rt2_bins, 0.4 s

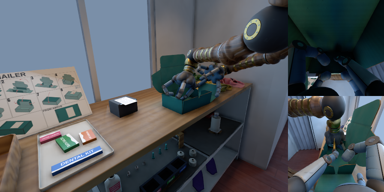R 613 -105 142, 1 99 -11, 71 -8 -70, 112, tips 0 0 179, 34 0 132, 0 132 167, -133 0 166. L 607 131 42, 0 52 -85, -72 -59 -37, 16, tips 0 1 179, 34 0 132, 0 -34 132, -34 0 132. Base. Camera 117 631 305, 81 -50 -30, -54 -84 -6

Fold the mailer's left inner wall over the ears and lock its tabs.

0 128 128 128 128 128 128 102 128 128 128 128 128 128 128 133 123 123 128 124 128 128 128 128 128 128 254 128 127 127 128 128 128 128 128 128 128 128 128 128 128 128
